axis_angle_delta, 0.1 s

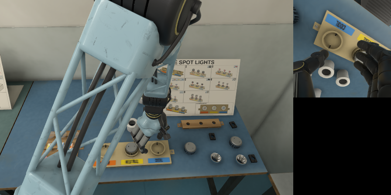R 468 -268 93, -2 2 -100, -44 90 3, 68, tips 0 -46 176, 30 44 178, 0 45 178, -30 44 178. Base. Camera -16 -194 873, 69 -7 -72, -8 -100 2

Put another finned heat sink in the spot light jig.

position: -0.4 -6.4 0.0; rotation: -0.04 -0.01 -1.00 24.5; gripper: 6.8; thumb: 0.0 0.0 0.0; index: 0.0 0.0 0.0; middle: 0.0 0.0 0.0; ring: 0.0 0.0 0.0
base: 0.0 0.0 0.0
